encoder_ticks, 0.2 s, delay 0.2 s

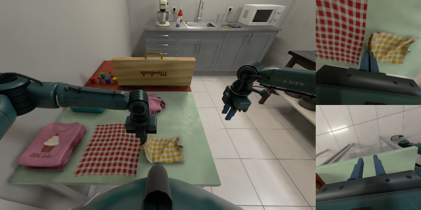R joints 98 55 -108 94 -86 78 -51, 485 -310 942, 0 0 -100, -100 1 0, 28. L joints 87 26 -103 108 83 -77 81, 391 59 892, 0 0 -100, -3 -100 0, 2. Torso joints 416. Base. Head 0 43. Camera 112 0 1349, 73 0 -68, 0 -100 0
3163,2679,814,3122,1064,2936,1463,28,3036,2342,873,3276,2987,1173,2973,2,416,0,0,2048,2047,2538

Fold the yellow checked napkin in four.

3163,2678,814,3122,1064,2936,1464,28,3051,2267,888,3235,3015,1158,3015,4,416,0,0,2048,2047,2538
